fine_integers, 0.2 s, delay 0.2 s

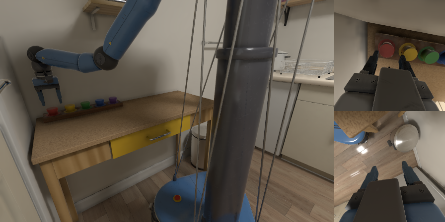R 382 -329 820, 10 0 -99, 99 -1 10, 70. L 353 718 853, 10 3 -99, 29 -96 0, 60. Base. Camera -542 400 1078, 89 -29 -36, -31 -95 -2
38211,-32913,82026,21783,21631,1109,6990,35253,71804,85325,-30848,-4623,-1640,5958,0,0,0

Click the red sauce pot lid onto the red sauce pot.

38193,-32959,82000,21786,21634,1121,6990,34009,65168,87919,-30608,-4604,-3124,8387,-2,2,-1
